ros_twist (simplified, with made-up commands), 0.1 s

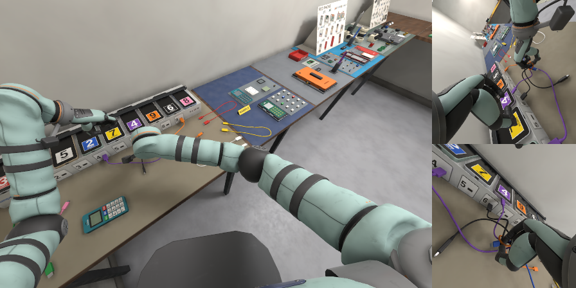R 510 151 814, 0 0 -100, 99 15 0, 0, tips 14 32 91, 16 44 92, 5 37 53. L 535 294 925, 14 10 -98, -56 83 0, 12, tips 14 -22 90, 14 -57 92, 5 -36 62. Base. Head -9 46. Camera 154 -10 1329, 57 -10 -82, -15 -99 2

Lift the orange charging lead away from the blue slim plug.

right_twist: {linear: {x: -0.028, y: 0.038, z: -0.053}, angular: {x: 0.03, y: 0.00, z: 0.04}}
right_gripper: {position: 0.000}
right_thumb: {thumb_x: 0.000, thumb_y: 0.000, thumb_z: 0.000}
right_index: {index_x: 0.000, index_y: 0.000, index_z: 0.000}
right_middle: {middle_x: 0.000, middle_y: 0.000, middle_z: 0.000}
left_twist: {linear: {x: 0.000, y: 0.000, z: 0.000}, angular: {x: 0.00, y: 0.00, z: 0.00}}
left_gripper: {position: 0.012}
left_thumb: {thumb_x: 0.000, thumb_y: 0.000, thumb_z: 0.000}
left_index: {index_x: 0.000, index_y: 0.000, index_z: 0.000}
left_middle: {middle_x: 0.000, middle_y: 0.000, middle_z: 0.000}
cmd_vel: {linear: {x: 0.000, y: 0.000}, angular: {z: 0.00}}
head: {pan: 0.00, tilt: 0.00}
